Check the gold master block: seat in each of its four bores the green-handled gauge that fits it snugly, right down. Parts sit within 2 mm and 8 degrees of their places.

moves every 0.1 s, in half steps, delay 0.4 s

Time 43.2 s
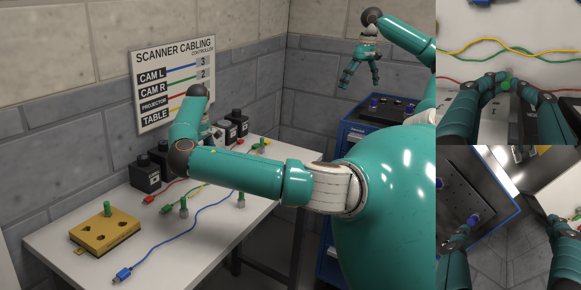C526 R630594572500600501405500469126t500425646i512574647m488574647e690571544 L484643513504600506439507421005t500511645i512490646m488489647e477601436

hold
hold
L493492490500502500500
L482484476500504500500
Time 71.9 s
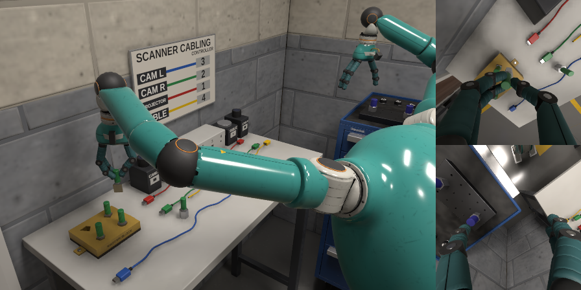C526 R630594572500600501405500469126t500425646i512574647m488574647e690570544 L427621450493600500599507510004t500511645i512490647m488489646e479583397

L482534484500508503500
L494520494
hold
hold
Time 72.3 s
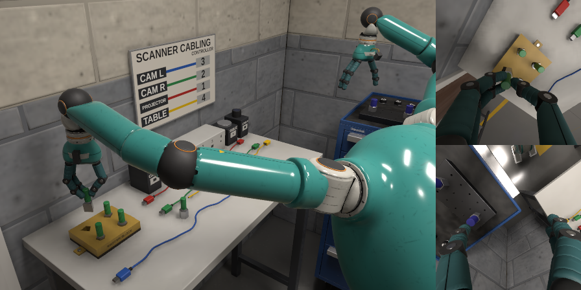C526 R630594572500600500405500469126t500425646i512574647m488574647e690570544 L412627436493600500600507497004t500511645i512490647m488489646e478584398

hold
hold
L499512499500502500500
L497522497
L497526497499500499500
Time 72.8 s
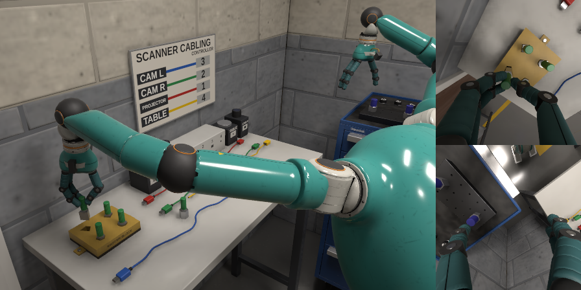C526 R630594572500600501405500469126t500425646i512574647m488574647e690570544 L410631435492600501600508495004t500511645i512490647m488489646e478586397

L497524497
L499520496
L500512494
L500508497
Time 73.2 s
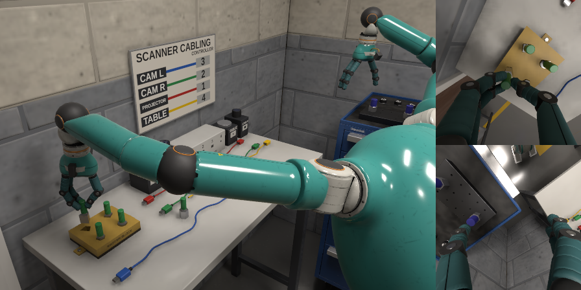C526 R630594572500600501405500469126t500425646i512574647m488574647e690570544 L410634434492600500600508494004t500511645i512490647m488489646e478586396

L499508499
L499506499
L500504500
L500502500
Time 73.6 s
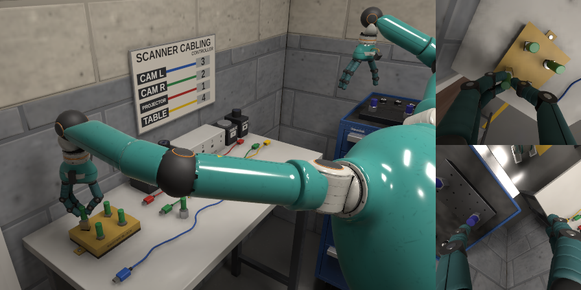C526 R630594572500600501405500469126t500425646i512574647m488574647e690570544 L410638433493600500600507494004t500511645i512490647m488489646e478587396

hold
L500500500
hold
hold
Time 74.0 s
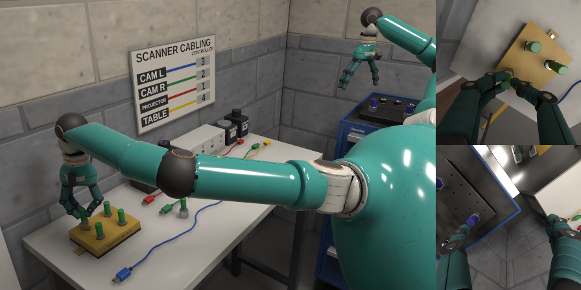C526 R630594572500600501405500469126t500425646i512574647m488574647e690570544 L410639433493600500600507494004t500511645i512490647m488489646e478588395

L500506500
L501514501
L501518501
L500520500
L500516500
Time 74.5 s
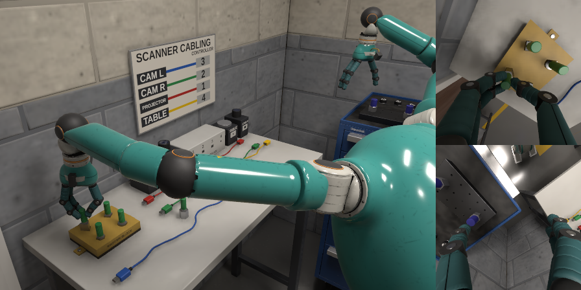C526 R630594572500600501405500469126t500425646i512574647m488574647e690570544 L410639433493600500600507494004t500511645i512490647m488489646e478588395

L499510501
hold
hold
hold
